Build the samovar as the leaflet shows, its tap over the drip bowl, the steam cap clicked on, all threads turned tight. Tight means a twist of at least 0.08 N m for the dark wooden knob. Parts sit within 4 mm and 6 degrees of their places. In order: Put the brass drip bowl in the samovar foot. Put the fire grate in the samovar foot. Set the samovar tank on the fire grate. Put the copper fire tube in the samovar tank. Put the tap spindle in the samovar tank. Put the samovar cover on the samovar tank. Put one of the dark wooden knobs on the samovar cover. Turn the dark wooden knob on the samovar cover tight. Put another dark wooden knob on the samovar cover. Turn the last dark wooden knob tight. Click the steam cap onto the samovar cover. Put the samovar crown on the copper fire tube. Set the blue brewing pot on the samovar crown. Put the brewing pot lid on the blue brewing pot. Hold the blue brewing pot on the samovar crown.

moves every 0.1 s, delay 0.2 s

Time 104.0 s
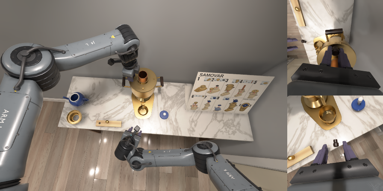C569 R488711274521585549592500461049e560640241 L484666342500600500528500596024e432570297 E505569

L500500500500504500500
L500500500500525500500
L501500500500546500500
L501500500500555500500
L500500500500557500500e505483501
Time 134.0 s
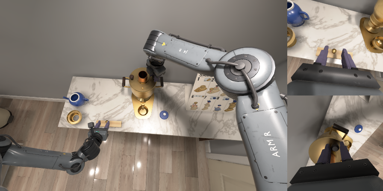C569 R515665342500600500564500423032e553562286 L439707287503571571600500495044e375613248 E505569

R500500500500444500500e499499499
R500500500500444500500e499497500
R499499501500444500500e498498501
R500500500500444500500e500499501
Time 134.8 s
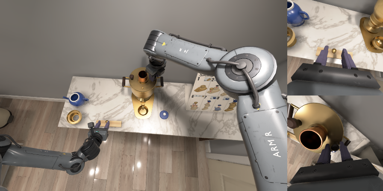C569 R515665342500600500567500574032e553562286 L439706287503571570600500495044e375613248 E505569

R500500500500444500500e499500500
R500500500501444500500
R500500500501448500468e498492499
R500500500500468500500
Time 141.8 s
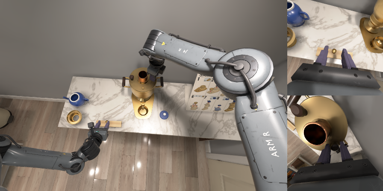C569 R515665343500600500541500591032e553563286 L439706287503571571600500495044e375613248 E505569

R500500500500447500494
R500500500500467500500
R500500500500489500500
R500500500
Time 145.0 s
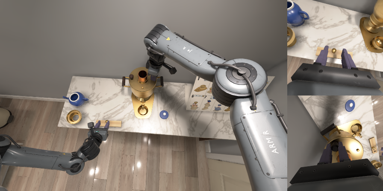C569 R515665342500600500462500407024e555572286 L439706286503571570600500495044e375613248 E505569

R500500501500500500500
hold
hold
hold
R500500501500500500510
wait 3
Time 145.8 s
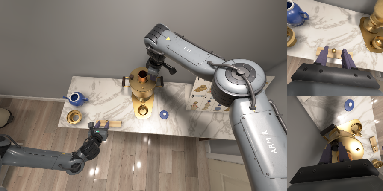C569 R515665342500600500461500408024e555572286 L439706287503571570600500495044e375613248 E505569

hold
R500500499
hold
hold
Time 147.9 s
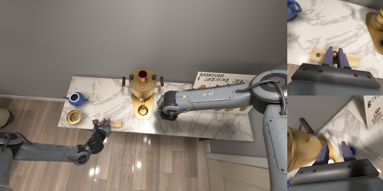C569 R533686316511583555583523449042e584579281 L440719293503571571600500495019e380618250 E505569

R502517485506480493500e507507496 L500487500
R502514487505484495500e530523483 L500491500
R504512488504486495500e535531476 L501493499
R503511490504486495500e528531476 L501493500
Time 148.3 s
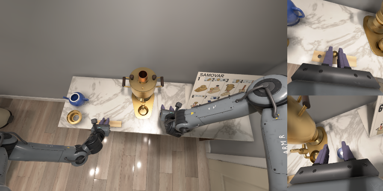C569 R534696307499574567598514486042e587582279 L440714293503571571600500495019e378615250 E505569

R501511491505486496500e520528478 L500492501
R501512492505487496500e511525482 L500494500
R501515493505489497500e504522486
R500514495504492498500e502518489 L499500500
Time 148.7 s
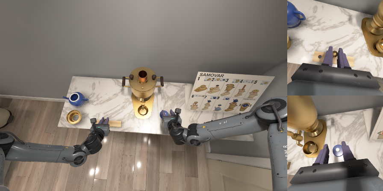C569 R536701302491571570600506507042e599595269 L440711293503571571600500495019e377613250 E505569

R500510497e502513491
R499505500e503508493
R499503501500499500500e504505494
Re504503496
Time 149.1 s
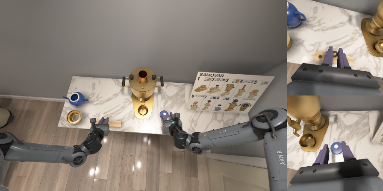C569 R536707299484567572598500521042e601603264 L440710293503571571600500495019e376613250 E505569

hold
R500500500
hold
hold
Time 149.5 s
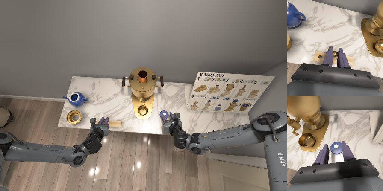C569 R536708299484567572598500522042e602605262 L440709293503571571600500495019e376613250 E505569

L511489505500502500500
L523477511500505500500
L531469516499507500500
L534465518500508499500
L536463518500508499500
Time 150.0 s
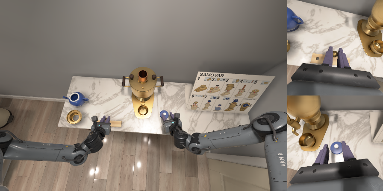C569 R536708299484567572598500522042e602605262 L444705295506571571600501491019e376611252 E505569

L536463518500508500500
L534464517500507500500
L530467516500507500500e502489512
L525472513500506500500e502490510
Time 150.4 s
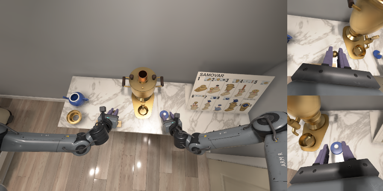C569 R536708299484567572598500522042e602605262 L460689303514571569598500480019e376606257 E505569

L523476512500505499500
L527475515499506499500
L532471520499508500500
L535471524500508500500
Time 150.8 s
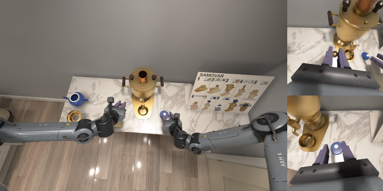C569 R536708299484567572598500522042e602605262 L472676309520570568596500471019e378603261 E505569

L537474526500508500500
L538477527499508500500
L537481528499508500500
L529492522500506501500
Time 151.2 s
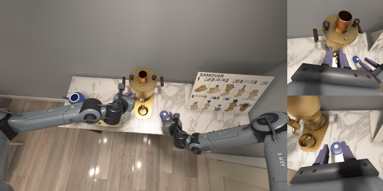C569 R536708299484567572598500522042e602605262 L485665317528570565592500462019e385606267 E505569

L519502514500504501500
L509507506500502500500
L502506501
L500504500
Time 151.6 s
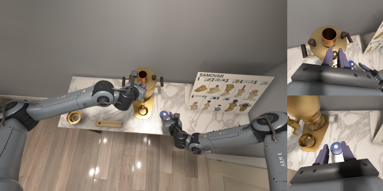C569 R536708299484567572598500522042e602605262 L500660328534571562588500452019e397608275 E505569

hold
L500501500
hold
hold
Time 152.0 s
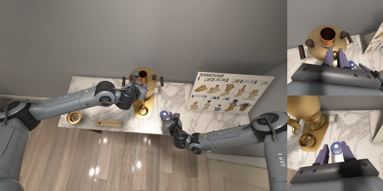C569 R536708299484567572598500522042e602605262 L500662329534571562588500452019e397608275 E505569

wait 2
L499502500
L498504501501500500500
L498506501
L499507501
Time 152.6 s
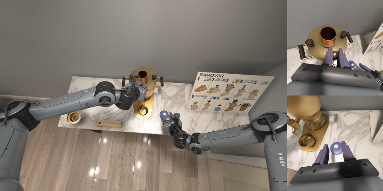C569 R536708299484567572598500522042e602605262 L500662329534571562588500452019e397608275 E505569

L500508500
L500508500
L500510499
L500508500
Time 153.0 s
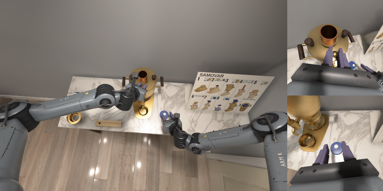C569 R536708299484567572598500522042e602605262 L500665329534570562588500452019e396608274 E505569

L500509499
L500508499
L500505498
L500502497
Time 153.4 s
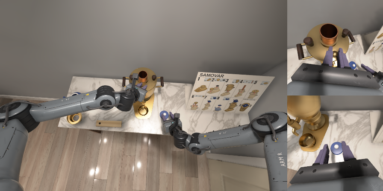C569 R536708299484567572598500522042e602605262 L500666329535570563588500452019e396608274 E505569

L500501497
hold
hold
L500501499499500500517
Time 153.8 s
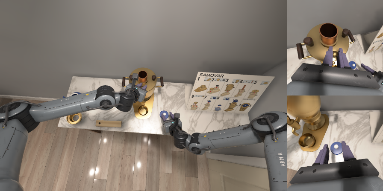C569 R536708299484567572598500522042e602605262 L500666329534570563588500452019e396608274 E505569

hold
hold
R500500499
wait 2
L499497500
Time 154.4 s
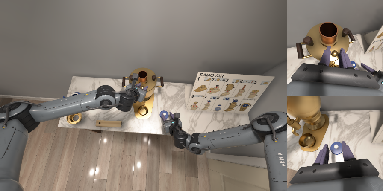C569 R536708299484567572598500522042e602605262 L500666329534571562588500452030e396609274 E505569

L497485495
L492474489500500500493
L480475485500497500500
L468484483500494500500
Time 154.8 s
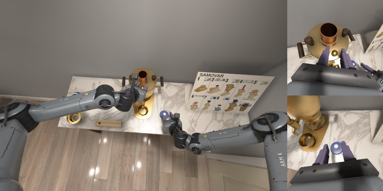C569 R536708299484567572598500522042e602605262 L499664328534571562588500452036e396608274 E505569

L459501484501491501500
L453516486501489501500
L450523486500488500500
L450523487500488500500
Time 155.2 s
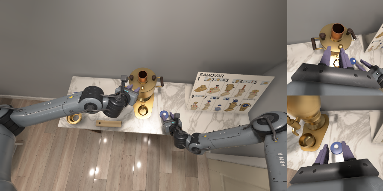C569 R536708299484567572598500522042e602605262 L489656322531570564590500457029e386605268 E505569

L450523487501488500500
L450523487501488500500
L449523487501488500500
L450522487501488500500
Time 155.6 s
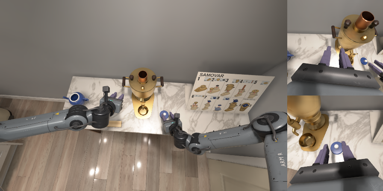C569 R536708299484567572598500522042e602605262 L465667315517570569597500476029e372600257 E505569

L450522487501488500500
L450523487501488500500
L450523487500488500500
L450522487500488500500
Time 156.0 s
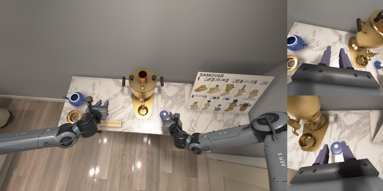C569 R536708299484567572598500522042e602605262 L445676310506570571600501492029e365597248 E505569

L450522486501488500500
L450523486501488500500
L451523486501488500500e496497492
L453522487500488500500
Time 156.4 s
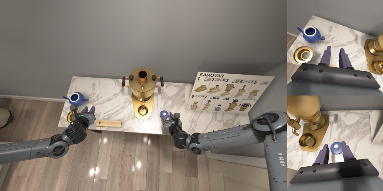C569 R536708299484567572598500522042e602605262 L423686304493569572600500510029e361595240 E505569

L464520490500491501500
L476517493500494501500
L489513496
L496508499
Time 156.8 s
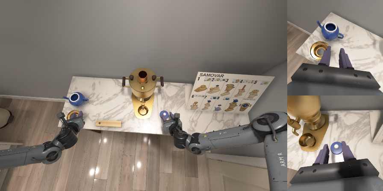C569 R536708299484567572598500522042e602605262 L401697298479569570596500528029e360594237 E505569

L499504500
L500502500
hold
hold
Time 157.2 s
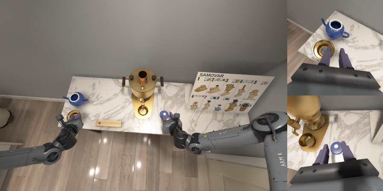C569 R536708299484567572598500522042e602605262 L397701297478569569595501530029e360596237 E505569

hold
L499510505
L498520510501499499500
L498523511
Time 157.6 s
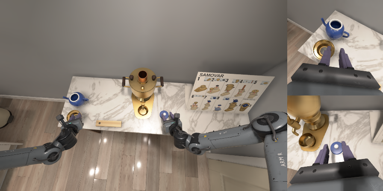C569 R536708299484567572598500522042e602605262 L397702297478569569595501530029e360596237 E505569

L498521509
L497518508
L497515507
L498510504
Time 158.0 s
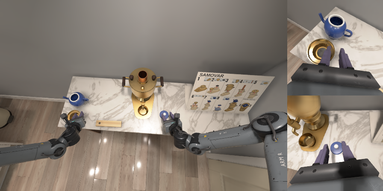C569 R536708299484567572598500522042e602605262 L396711302477568570595499531029e364602240 E505569

hold
hold
L500499500500500500471
hold
hold
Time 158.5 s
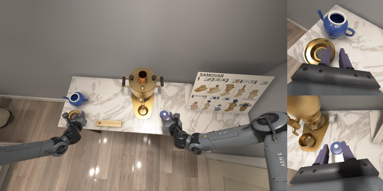C569 R536708299484567572598500522042e602605262 L396715303478568570595499531029e366605241 E505569

hold
hold
hold
L500498500
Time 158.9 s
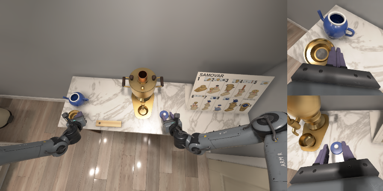C569 R536708299484567572598500522042e602605262 L396715303478568570595499531004e366604241 E505569

L500489500
L500479500
L499476500
L500480501
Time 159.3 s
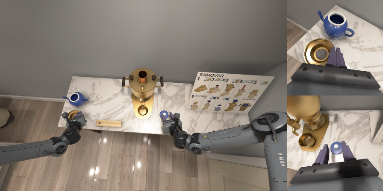C569 R536708299484567572598500522042e602605262 L396714303478568570595499531004e365603240 E505569

L500489501
hold
hold
hold
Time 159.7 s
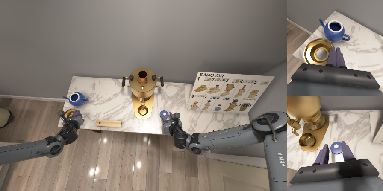C569 R536708299484567572598500522042e602605262 L396705303478568570595499531004e362598238 E505569

hold
L514490505500503501500
L530481510500506501500
L540475514500508500500e502496510
L545472515500509500500e503496513
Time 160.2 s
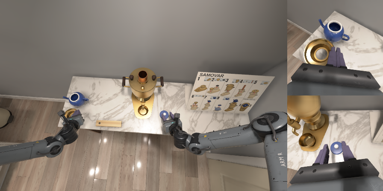C569 R536708299484567572598500522042e602605262 L396704303478568570595500531004e362598239 E505569

L546470516500509500500
L546470515500509500500
L545470515500509500500
L545470515500509500500
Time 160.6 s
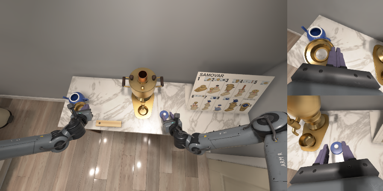C569 R536708299484567572598500522042e602605262 L414693309486568572598500519004e363596243 E505569

L545468516500509500500
L545467516500509500500
L545468516500509500500
L544468515500509499500
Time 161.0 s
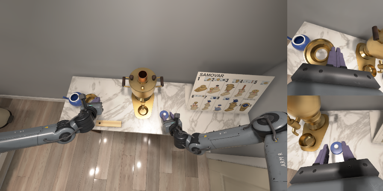C569 R536708299484567572598500522042e602605262 L437678317497568573600500504004e365596249 E505569

L544467515499510499500e515506519
L543467515499509500500
L543466515500509501500
L543468514500509501500
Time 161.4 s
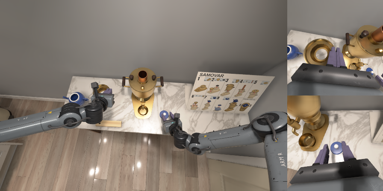C569 R536708299484567572598500522042e602605262 L454665322507568573600499491004e371598256 E505569

L543469515500509501500
L544470515500509500500
L546472515500509500500
L548475515500510501500
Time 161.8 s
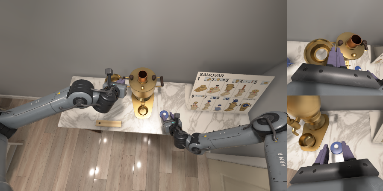C569 R536708299484567572598500522042e602605262 L474651329517568571598499478004e385605268 E505569

L551482515500510501500
L550489514500508500500
L540499510500506500500
L527507506500505500500
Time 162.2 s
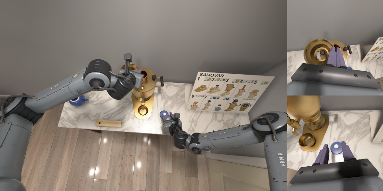C569 R536708299484567572598500522042e602605262 L497638336528569567593499462004e403605280 E505569

L513509503
L503508501
L499506500
hold
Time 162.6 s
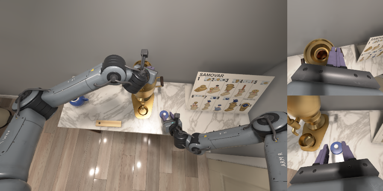C569 R536708299484567572598500522042e602605262 L510640339533569565590499456004e412605283 E505569

hold
hold
hold
L500502500501500500500
L499504500
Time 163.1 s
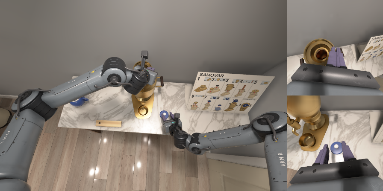C569 R536708299484567572598500522042e602605262 L510641339533569565590499456004e411605283 E505569

L499505500
L500506501
L500508501
L500508500
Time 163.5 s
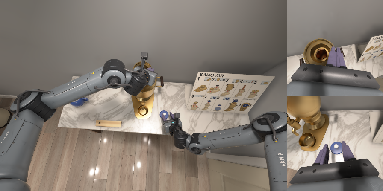C569 R536708299484567572598500522042e602605262 L510643339533568565590499456004e410605282 E505569

L500507499
L500507500
L500504500
hold
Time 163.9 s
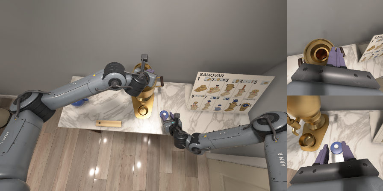C569 R536708299484567572598500522042e602605262 L510646339533568565590499456004e409606282 E505569

hold
L500500500
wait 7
L500500500500500500517
hold
hold
hold
hold
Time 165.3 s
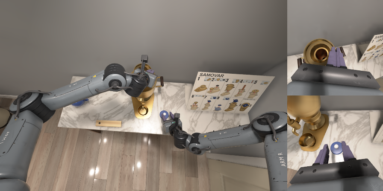C569 R536708299484567572598500522042e602605262 L510647339533568565590499456004e409606282 E505569

hold
hold
L498492496
L495479491500500500540
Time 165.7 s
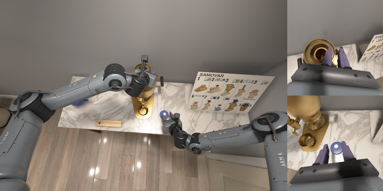C569 R536708299484567572598500522042e602605262 L510647339533568565590499456021e409606282 E505569

L485475487500499500540
L474480485500498500540
L463495487500497500540
L455511492500496500540
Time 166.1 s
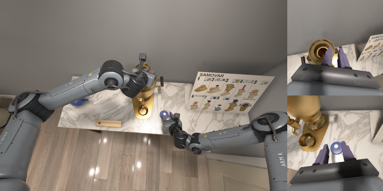C569 R536708299484567572598500522042e602605262 L507640336533568566590499456021e408606281 E505569

L451521494501495500540
L450523494501494500527
L450524494500495500500
L451523494501495500500
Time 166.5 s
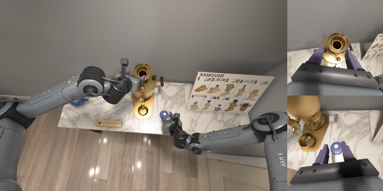C569 R536708299484567572598500522042e602605262 L489642332529567568592499462075e392605273 E505569

L451523494501495500500
L452522494501495500500
L451522496501495500500
L451523496501495500500
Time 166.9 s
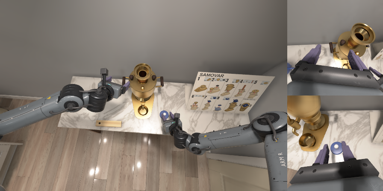C569 R536708299484567572598500522042e602605262 L467653329523567571595499469088e373600258 E505569

L451523497501495500500
L452523497501495500500
L456521497501495500500
L461518498501496500500
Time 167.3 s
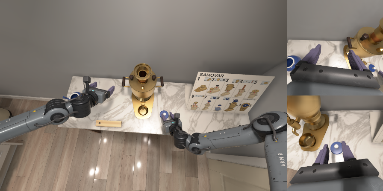C569 R536708299484567572598500522042e602605262 L445663328518566573597500477088e363594245 E505569

L465516499500496500500
L466516499500496500500
L462518498501496500500
L456521498501495500500
